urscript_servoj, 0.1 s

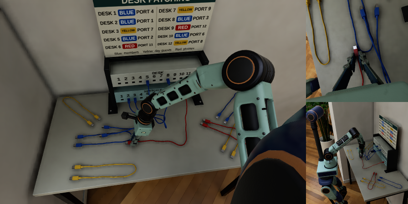R joints -1 52 40 107 -31 26 -44, 419 338 23, -5 31 -95, 99 15 0, 13. Torso joints 402. Base. Camera -2 252 820, 64 -1 -77, 1 -100 2
servoj([-0.0185, 0.9034, 0.6993, 1.8691, -0.5460, 0.4489, -0.7658])
rq_move(231)
set_torso([0.402])
set_base([0.000, 0.000, 0.0000])

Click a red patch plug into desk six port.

servoj([-0.0125, 0.8728, 0.7078, 1.8808, -0.5372, 0.4557, -0.7565])
rq_move(255)
